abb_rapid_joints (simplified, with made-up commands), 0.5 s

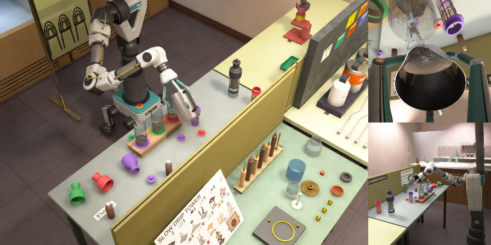R joints 58 46 -29 109 -146 89 173, 733 -282 196, 76 -13 -64, 55 65 53, 96, tips 0 -54 199, 48 26 199, -46 28 200. Torso joints 265. Base. Camera 1649 -1283 1546, -46 50 -73, 74 67 -1
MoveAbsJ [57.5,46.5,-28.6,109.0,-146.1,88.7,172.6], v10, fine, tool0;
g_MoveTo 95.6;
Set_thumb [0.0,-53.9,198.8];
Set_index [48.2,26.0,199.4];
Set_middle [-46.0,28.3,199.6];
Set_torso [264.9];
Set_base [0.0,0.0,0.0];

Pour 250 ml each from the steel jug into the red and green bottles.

MoveAbsJ [62.1,43.7,-29.0,102.2,-140.7,95.6,168.9], v60, fine, tool0;
g_MoveTo 80.8;
Set_thumb [0.0,-19.8,193.8];
Set_index [3.5,2.5,189.5];
Set_middle [-3.7,2.7,189.4];
Set_base [0.1,0.1,0.0];
